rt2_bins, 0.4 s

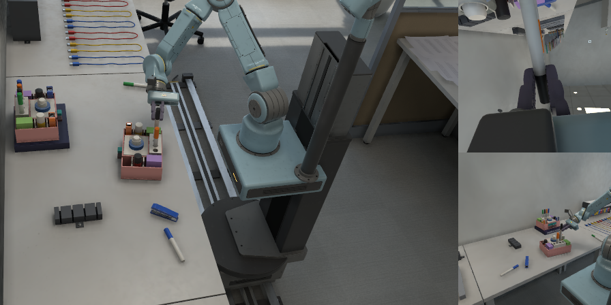R 448 -31 190, 18 89 -42, -98 19 -1, 14. Base. Camera 774 1285 1313, -32 -67 -67, -94 28 16

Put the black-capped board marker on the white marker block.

0 128 128 122 129 128 128 255 128 128 128
